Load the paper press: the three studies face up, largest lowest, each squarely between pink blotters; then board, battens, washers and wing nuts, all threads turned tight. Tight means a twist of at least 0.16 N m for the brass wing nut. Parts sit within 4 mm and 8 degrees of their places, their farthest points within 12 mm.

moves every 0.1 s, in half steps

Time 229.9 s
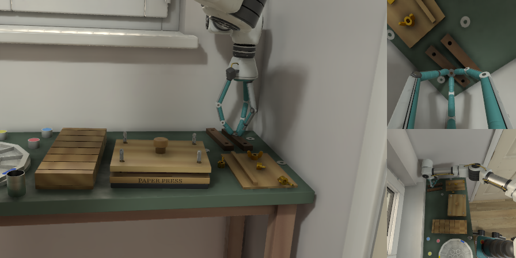C517 R535588531500600500445500584014t500486699i512507699m489506700e518499441

Rt500504500i496497500m500500499
Rt500499500
Ri496497500
Rt500501500i500499500
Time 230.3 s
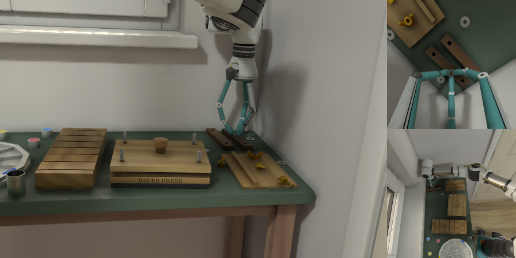C517 R535588531500600500445500583011t500487699i509505699m489506699e518499441

Rt500505499i495497498m505497498
Rt500507498i494497497m507496497
Rm507496498
hold
Ri494496498
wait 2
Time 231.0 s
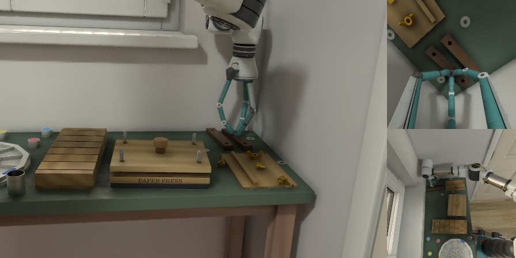C517 R535588531500600500445500584010t500488699i509506699m489506699e518499441

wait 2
R498496498
hold
R496492498
R494486496t500504499i495497498m504497498
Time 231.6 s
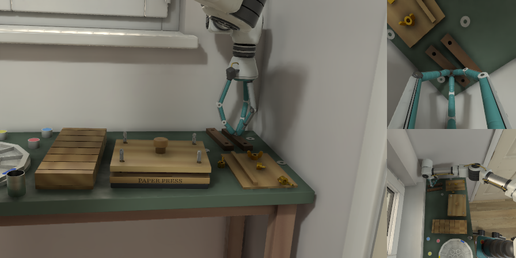C517 R535587531500600500445500583010t500489699i509506699m490507699e518499441

R485478489
R471470480500496500500
R442474466500490500500e543496463
R417482452500484500500e548502453
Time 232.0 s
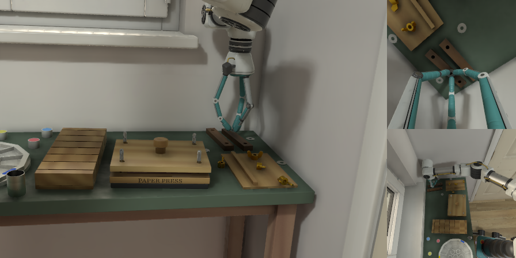C517 R532584530500600500444500583010t500489699i509506699m489507699e523498437

R398496440500480500500
R392504438498476500500
R392510440498476500500
R394516442498476502500
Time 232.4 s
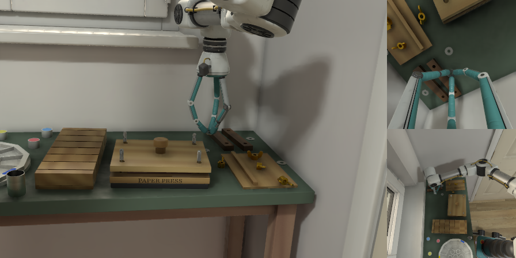C517 R514584519501600500433501574010t500489699i509506699m489507699e529500429

R404522445500480502500
R419524454500484502500
R446522468
R469520482
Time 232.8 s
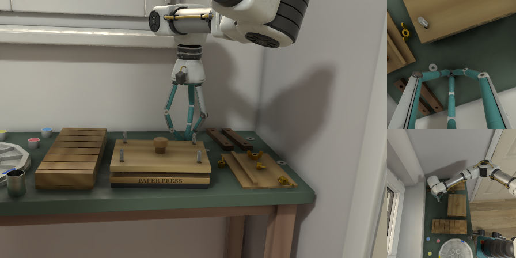C517 R500589511501600500426500567010t500489699i509506699m489507699e531504425

R486514493
R496508498
R498504498
hold
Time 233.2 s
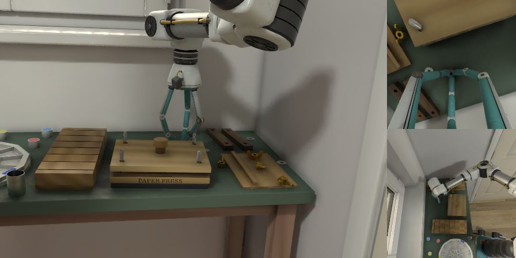C517 R498591511500600500425500567010t500489699i509506699m489507699e530505425

hold
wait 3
R500498500
hold
hold
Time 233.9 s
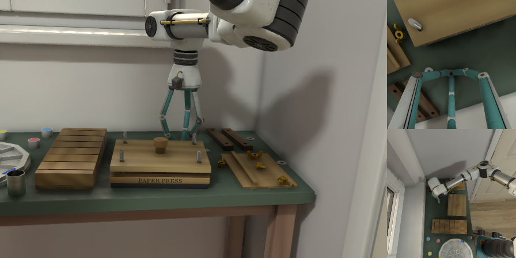C517 R498591511500600500426500567010t500489699i509506699m489507699e530505425

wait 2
Rt500501499i498499499m502498499
Rt500496500i503502500m498501500
Rt500493500i507503500m495503500
Rt500492501i507504501m494503501
Rt500494501
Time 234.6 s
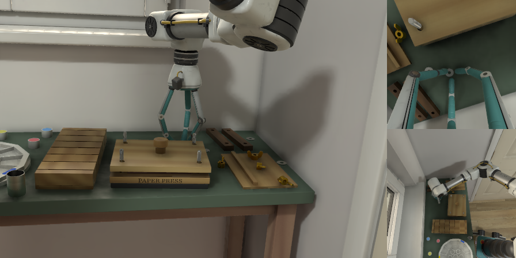C517 R498591511500600500425500567023t500482699i516509699m485509699e530505425

hold
Rt500497501
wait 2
R498496498t500499500
R498484498
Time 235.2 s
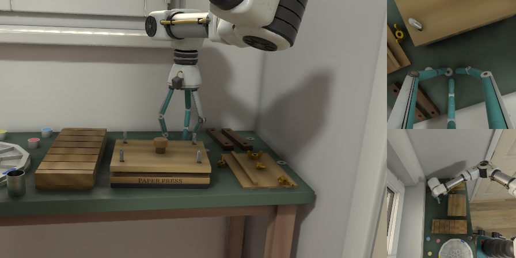C517 R498591511500600500425500567026t500479700i516510700m484509700e530505425

R504470502500494500500t500497500i502501500m498501500
R525458516500468500500t500493500i507504500m493504500
R550458530500436500500t500489500i511506500m489507500
R569466541500408500500
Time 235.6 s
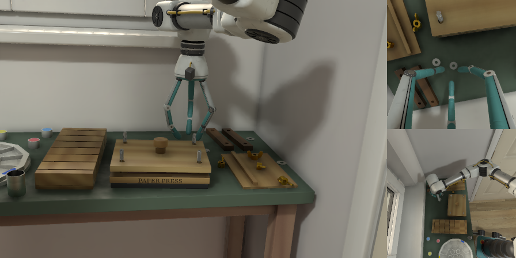C517 R504585514500600500412500548045t500470700i524514700m475514700e531502426

R579478546500394500500i506503500
R579486548502390500500e488472531
R573492545502394498500e484476533
R558498534502418498500
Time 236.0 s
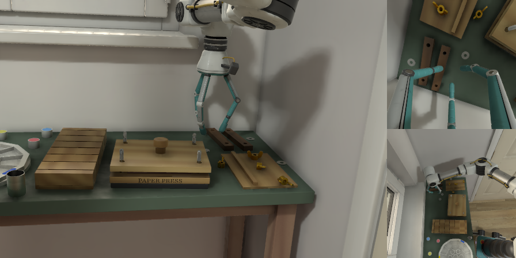C517 R517583522500600500401500487052t500468700i528516700m472516700e529497431

R540500523500446498500
R523500512500472498500
R510496505
hold
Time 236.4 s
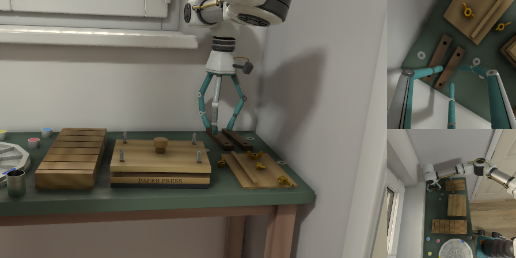C517 R521584525500600499405500470052t500468700i528516700m472516700e527496434

hold
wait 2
R496502498
R496508498
R496516500502502500500
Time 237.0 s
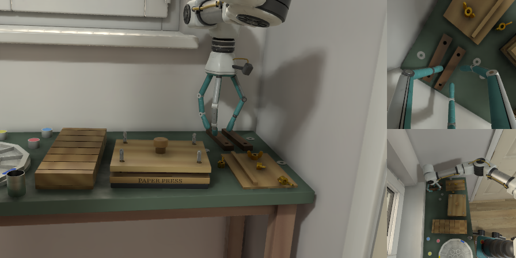C517 R521585525500600500405500470052t500468700i528516700m472516700e527496434

R498520500
R498524498
R498522498
R498518498
